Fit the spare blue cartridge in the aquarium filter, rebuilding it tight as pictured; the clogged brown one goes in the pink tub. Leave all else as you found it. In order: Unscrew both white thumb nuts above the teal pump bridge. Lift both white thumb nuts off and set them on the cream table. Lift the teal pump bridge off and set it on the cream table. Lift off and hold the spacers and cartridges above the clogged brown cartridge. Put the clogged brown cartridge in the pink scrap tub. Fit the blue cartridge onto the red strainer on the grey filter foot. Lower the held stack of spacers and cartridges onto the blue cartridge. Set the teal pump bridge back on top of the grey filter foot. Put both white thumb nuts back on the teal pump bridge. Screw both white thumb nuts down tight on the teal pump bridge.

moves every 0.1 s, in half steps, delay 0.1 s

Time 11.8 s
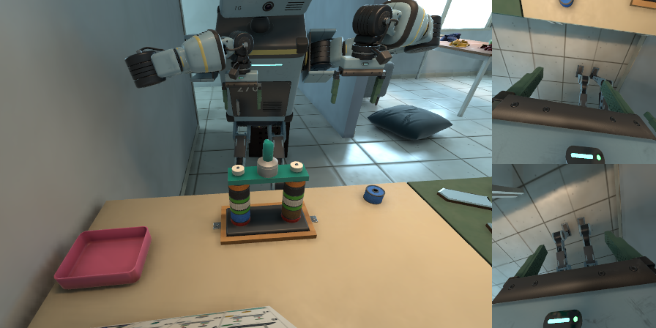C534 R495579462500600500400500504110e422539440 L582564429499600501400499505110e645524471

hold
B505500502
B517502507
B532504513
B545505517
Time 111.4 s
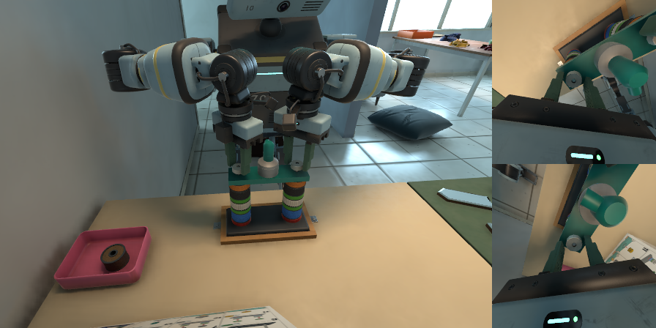C534 R495579364501600500576500435039e427531400 L529579366500600500418500557039e595538402

R500500500500386500500e503502497 L501500498499386502500
R500502500500388500500 L500500500499388502500
R500500500500388500500 L500500500499388502500
R500500500500404500479 L500500500499404502479e502492501
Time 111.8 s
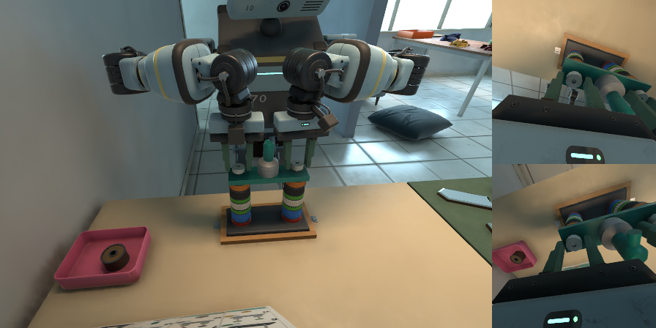C534 R495579364500600500599500512039e427533400 L529579365501600500403501477039e595537402

R500500500500480500500 L500500500499480502500
R500500500500564500500e499492502 L500498500500564500500
R500502500500604500500 L500500500501604498500
R500502500500612500500 L500500500501612498500
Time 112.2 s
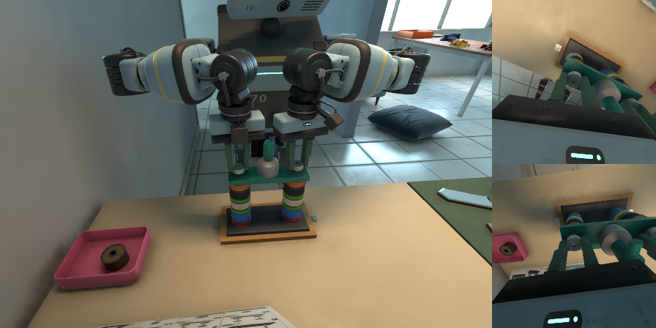C534 R495579363500600500600500499027e427533400 L529580365500600500401500490027e595537402

R500502500500614500500e497492500 L500500500503614497500
R499502502499614502500 L500500500501614496500
R499502502499612502500e497490503 L500500500501612496500
R499502502499612502500 L500500500501612496500
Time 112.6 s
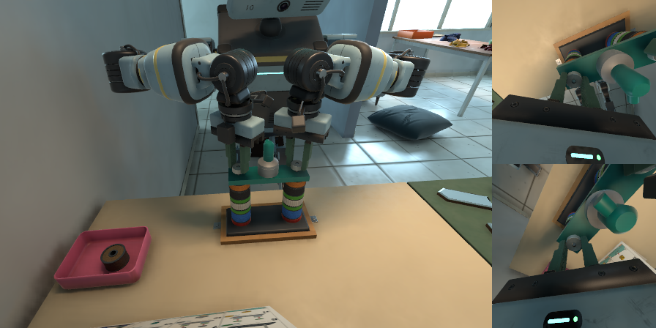C534 R495579363500600500566500425027e427531400 L529580365499600500426500567027e595538402

R499502502499612502500e500488503 L500500500501612496500e497496500
R499502502499612502500 L500500500500614497500
R499502502499612502500e500486503 L500500500500614497500
R499502502499614502500 L500500500500612497500
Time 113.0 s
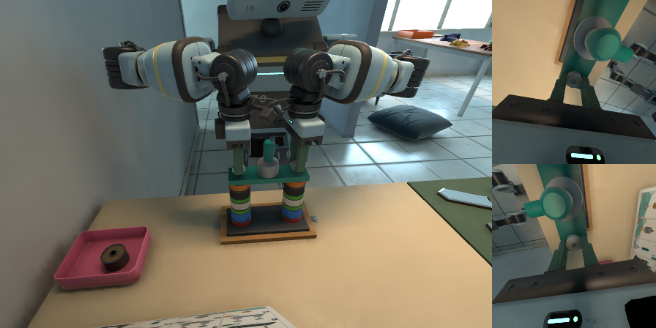C534 R495579363501600500489500401027e427529401 L529580365499600500501500600027e595539402

R499502502499614502500 L500500500500612497500
R499502502499612502500e500488503 L500500500498612496500e496494499
R499502502499612502500 L500500500498612496500
R499502502499612502500 L498500499500614497500
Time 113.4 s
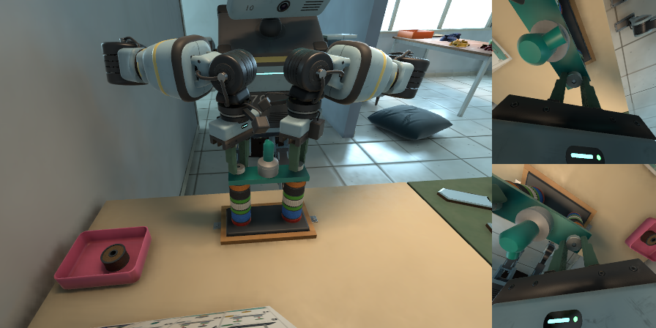C534 R495579363501600500425501434027e427528401 L529580365500600500567500574027e595539402

R499502502500614503500e503486503 L498500499500614497500
R499500502500612503500 L498500499500612497500
R499500502500612503500e505482504 L498500499501612496500e499496502
R499500502500606503500 L498500499501606496500
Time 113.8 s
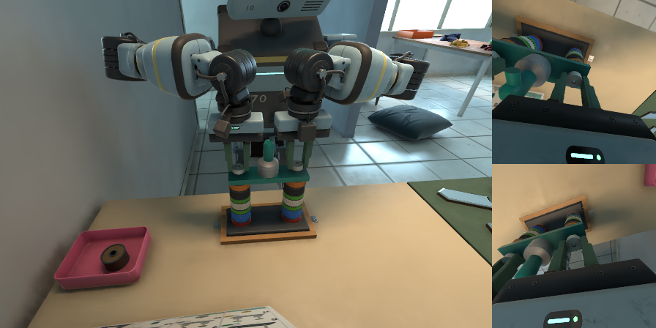C534 R495579363501600500402501521027e427524402 L529580365499600500599501490026e595539402

R499500502500566503500 L498500499500566497500
R499500502502524501500 L498500499500524497500
hold
hold
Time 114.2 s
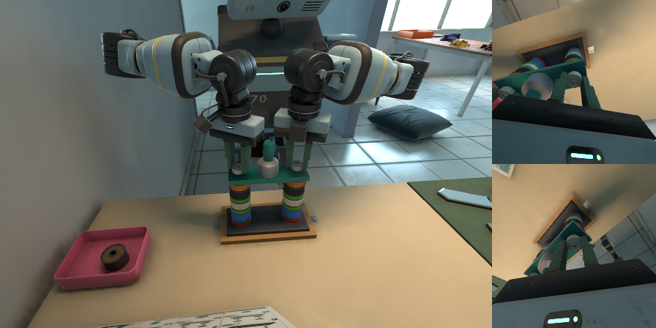C534 R495579363501600500413501549027e427524402 L529580365499600500592501461026e595540402

R499500502502452501512 L498500499498454499512
R499500502502406501500e503508497 L498500499497406500500e496494499
R499500502502388501500 L500500500497388500500
R502500501500388500500 L502498501499388502500
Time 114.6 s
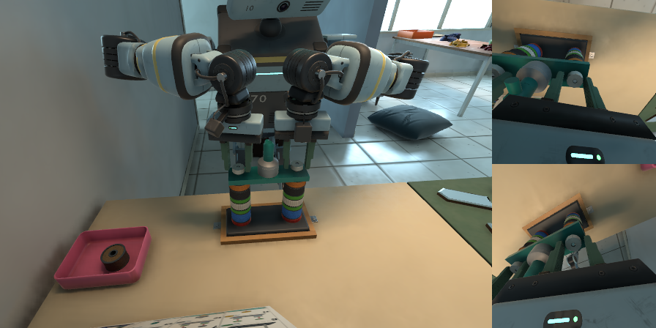C534 R495579364500600500400500508039e427525402 L528580365500600499600500503038e595539402

R501502498500388500500e500510497 L502500501500388503500e498496499
R498502499500388500500 L500500500499386502500
R500498500500388500500 L500500500499386502500
R500500500502386501500e503510497 L500500500500388503500e500500500
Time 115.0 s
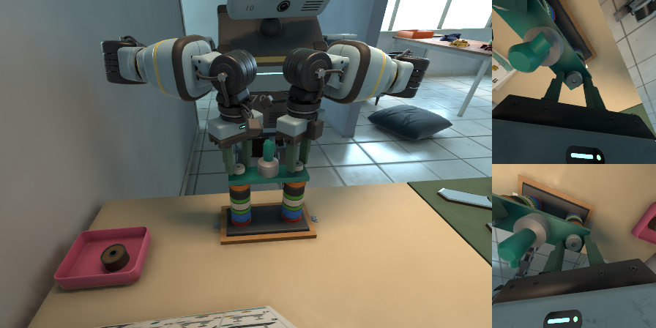C534 R495579364501600500435500424039e427528401 L528580365500600499556501583038e595539402

R500500500502386501500 L500500500500388503500
R500500500500388500500 L501500498499388502500e502492501
R500500500501388498500 L500502500499388502500
R500500500500388500500e501506498 L500500500499388502500
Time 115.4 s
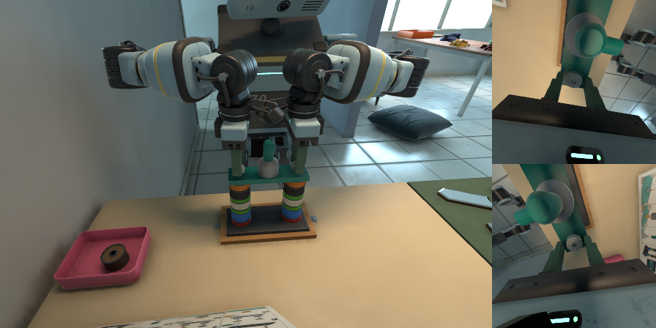C534 R495579364500600500513500401039e427531401 L529580365500600499477501597038e595538402

R500502500500388500500 L500500500500386503500
R500500500500388500500 L500500500500386503500e500498500
R500500500501388498500 L500500500499388502500
R500500500500388500500e503504497 L500500500499388502500
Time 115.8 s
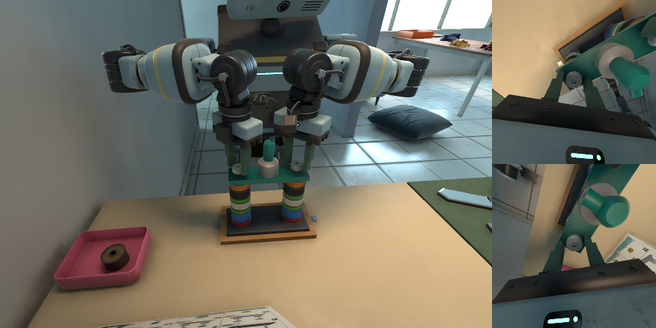C534 R495579364500600500576500435039e427532400 L529580365500600500417500556038e595538402

R500500500500388500500 L499500502499388502500e502496501
R500500500500388500500 L500500500499388502500
R500500500500386500500 L500500500499388502500
R500500500500402500479e501504498 L500502500500404503479e500494500
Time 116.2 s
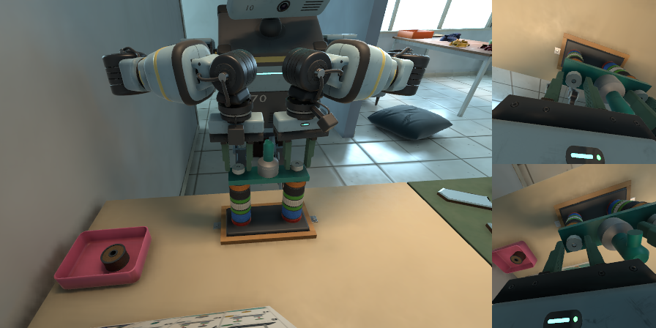C534 R495579364500600500597500523039e427534400 L529580365501600500406501467038e595538402

R500500500500480500500 L500500500499480502500
R500500500500564500500 L500498500500562500500
R500500500500606500500e499492502 L500498500501604498500
R500500500500614500500 L500498500501614498500
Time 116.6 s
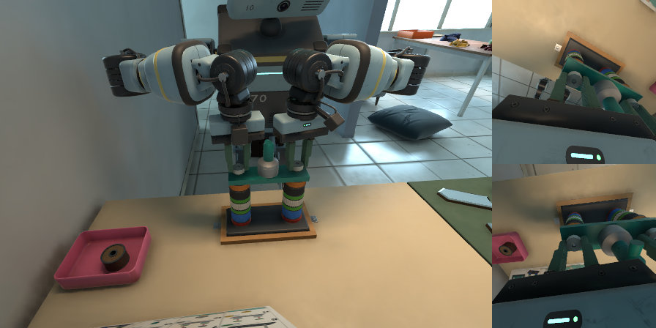C534 R495579364500600500600500498027e427533400 L529580365500600500401500490027e595537402

R500500500500612500500e500490500 L500498500501614498500
R500500500500612500500 L500498500501612496500
R500500500499612502500e500490503 L500498500501612496500e497498500
R497500500499612502500 L500500500501614496500
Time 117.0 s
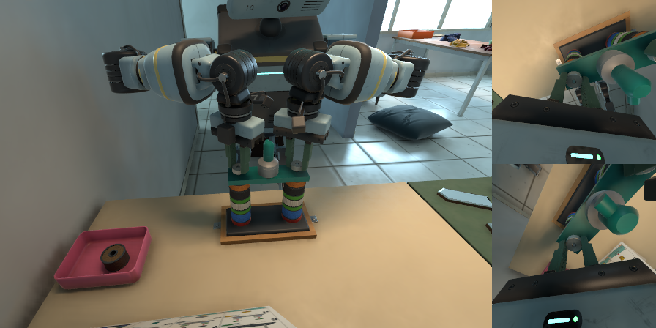C534 R495579364500600500574500432027e427532400 L529580365500600500419500559027e595538402

R497500500499614502500e497490503 L500500500500614497500
R497500500499614502500 L500500500500612497500
R499500502499612502500e500486503 L500500500500612497500
R499500502499612502500 L500500500498612496500
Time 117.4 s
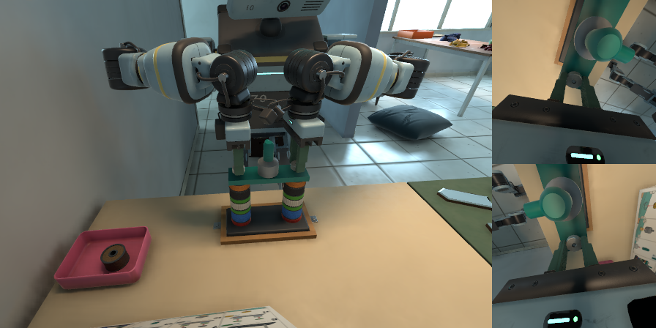C534 R495579363501600500488500401027e427529401 L529580365500600500500500600027e595539402

R499500502499612502500 L500500500498612496500e502494501
R499500502499612502500 L500500500500614497500
R499500502499612502500e499484504 L500500500500614497500
R499500502499614502500 L500500500500612497500
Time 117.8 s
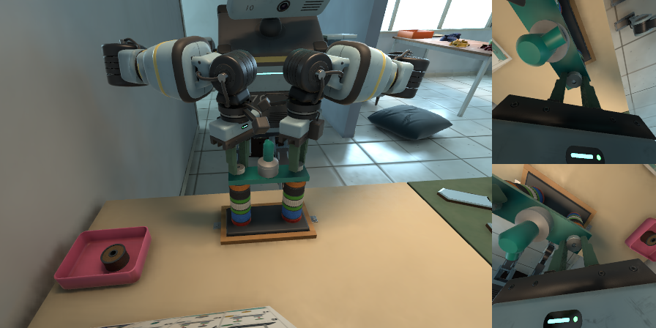C534 R495579363501600500419501442027e427527401 L529580365500600500575500566027e595539402

R499500502499612502500 L500500500500612497500
R499500502500612503500e503484503 L500500500501612498500e498498499
R499500502500612503500 L500500500503612497500
R500500503499598502512 L500500500501598496512
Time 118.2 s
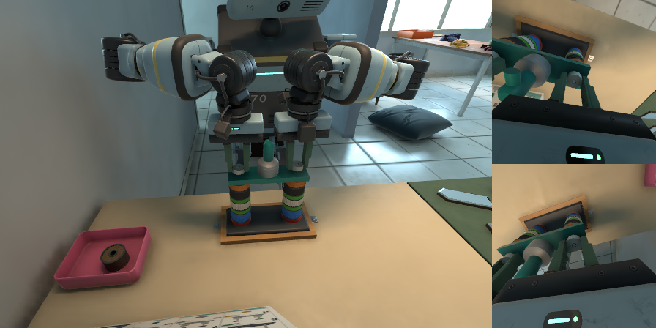C534 R495579363501600500401501511027e427526402 L529580365499600499600501500027e596539402

R500500503500520503500e500492503 L500500500500522497500
R500500503502436501500 L500500500500436500500
R500500500500396500500 L500500500500396500500e497494500
R498502499500388500500 L500500500500388500500
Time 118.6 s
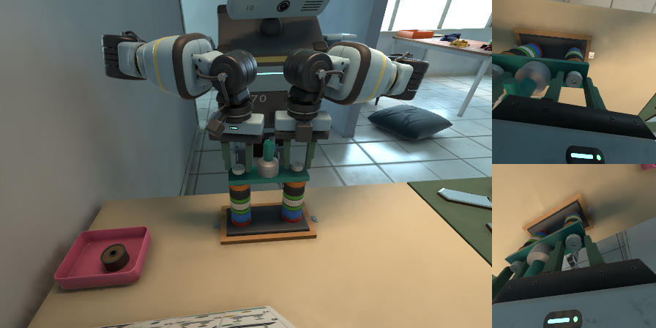C534 R495579364501600500400501508039e427525402 L529580365500600499600500503039e595540402

R498500499500388500500e498508499 L499498502499386502500
R500500500502388501500 L500500500499388502500
R502498501500388500500 L500500500499388502500e502496501
R500500500500386500500 L500500500499388502500
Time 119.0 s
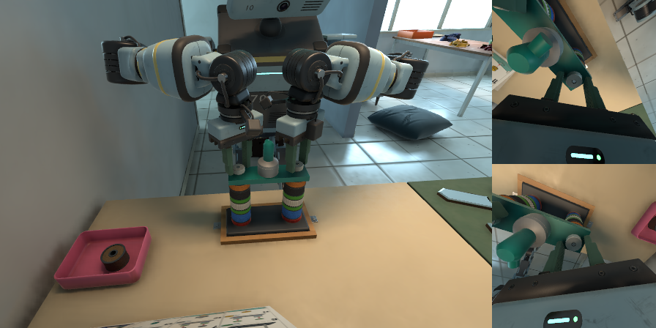C534 R495579364500600500427500431039e427527401 L529580365501600499565500576039e595539402

R498500499500386500500 L500500500499388502500e502494501
R500500500500388500500 L500500500500386503500
R500500500500388500500e501506498 L500500500497386503500
R500502500502388501500 L500500500499388502500e500496500
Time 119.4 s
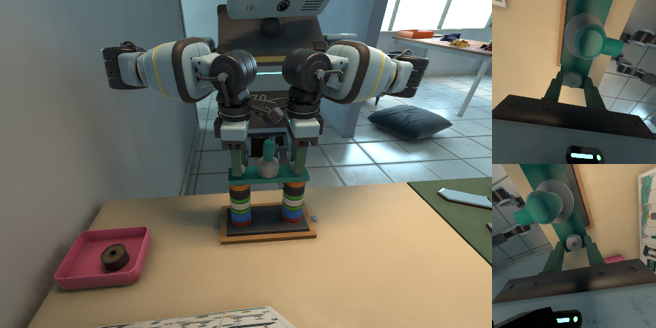C534 R495579364500600500502500400039e427530401 L528580365500600500486500599039e595538402

R500500500502388501500 L500500500499388502500
R500500500500388500500 L500498500499386502500
R500502500501386498500e498508499 L500502500500388503500e500500500
R500500500501386498500 L500500500497388503500
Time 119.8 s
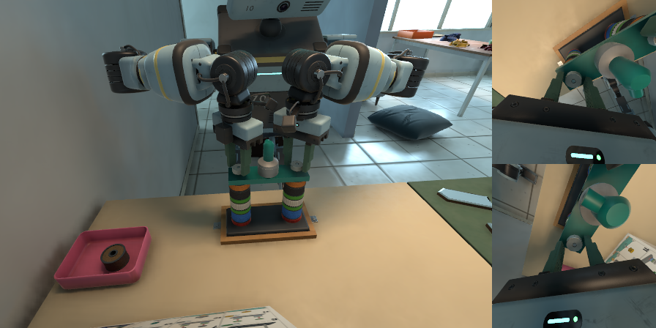C534 R495579364500600500576500435039e427532400 L528580365501600500417501556039e595538402

R500500500500388500500 L500500500499388502500e502494501
R500500500500388500500 L500502500500388503500
R500500500500388500500e501504498 L500500500499386502500
R500502500501396498500 L500500500499394502500
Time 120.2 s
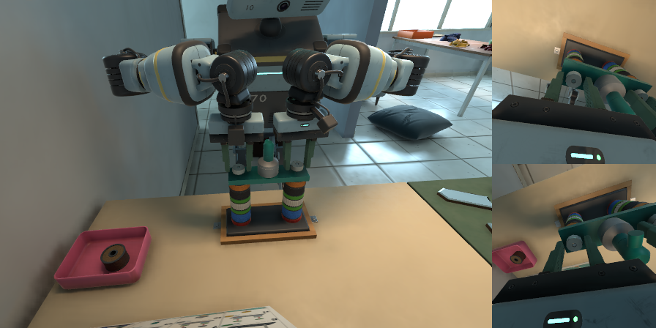C534 R495579364500600500599500513039e427534400 L528580365500600500403500477039e595537402

R500500500500434500500 L500498500499434502500e500496500
R500498500500474500500
hold
L500502500500500500500
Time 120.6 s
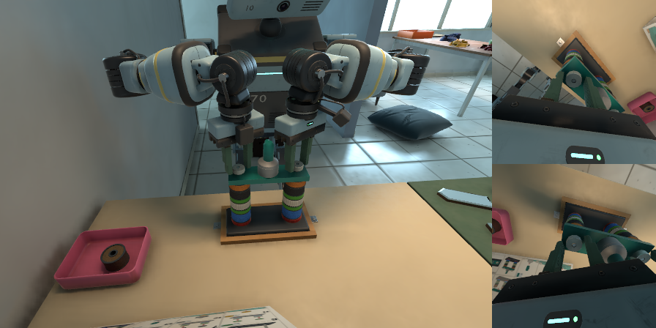C534 R495579364500600500586500551039e427534400 L529580365500600500419500441039e595537402

hold
R500500500500508500479 L500500500500508500479
R500500500500548500500 L500500500501546498500
R500500500500590500500e499492502 L500500500501588498500
R500500500500608500500 L500500500501610498500
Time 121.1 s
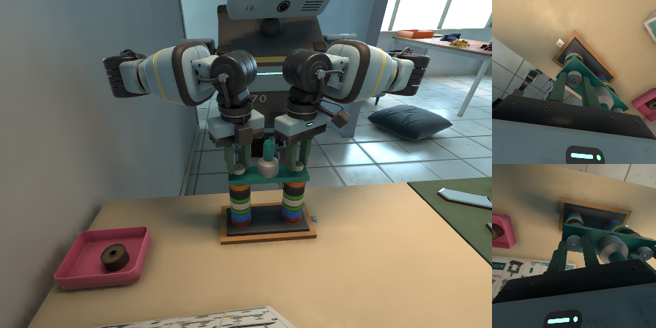C534 R495579364500600500593500538028e427534400 L529580365501600500412500452027e595538402

R500500500499612502500 L500500500501614498500e500498500
R500500500499612502500 L500500500503612497500
R500500500499612502500e500490500 L500500500501612496500
R498500499500612500500 L500500500501612496500
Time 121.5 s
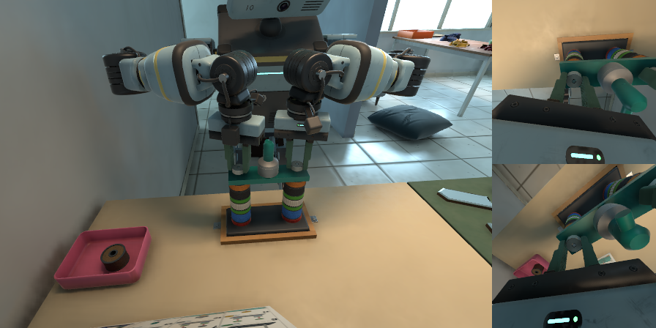C534 R495579364500600500591500458027e427533400 L529580365500600500405500532027e595538402

R498500499500614500500e502490501 L500500500501612496500
R497500500499614502500 L500500500501612496500
R497500500499612502500e502486501 L500500500500614497500e500498500
R497500500499612502500 L500500500500614497500
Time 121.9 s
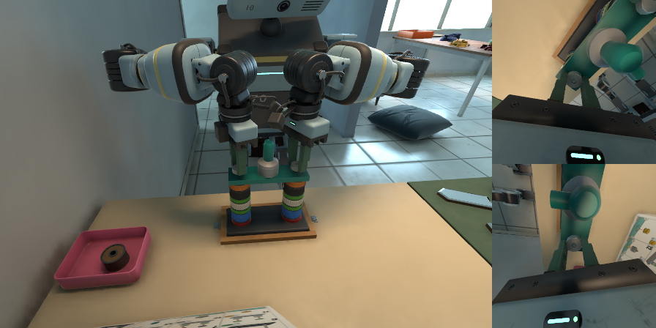C534 R495579363500600500520500402027e427530401 L529580365500600500469500595027e595539402

R499500502500614500500e500486503 L500500500500612497500
R499500502500614500500 L500500500500612497500
R499500502499612502500 L500500500500614497500e502496501
R499500502499612502500 L500500500500614497500
